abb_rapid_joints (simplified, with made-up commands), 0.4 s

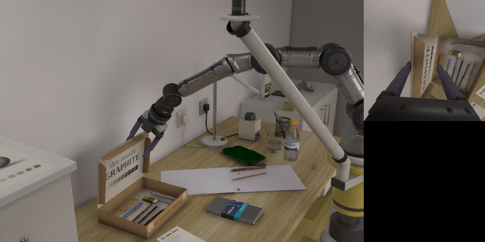R joints -48 34 47 37 -26 31 -49, 498 476 863, 52 25 -82, -74 -35 -58, 65. Camera -610 1061 1406, 77 -53 -34, -57 -82 -1
MoveAbsJ [-48.1,34.2,47.1,37.4,-25.6,30.6,-48.8], v10, fine, tool0;
g_MoveTo 65.3;

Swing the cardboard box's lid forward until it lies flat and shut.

MoveAbsJ [-50.9,22.7,61.1,45.2,-34.2,24.4,-36.1], v300, fine, tool0;
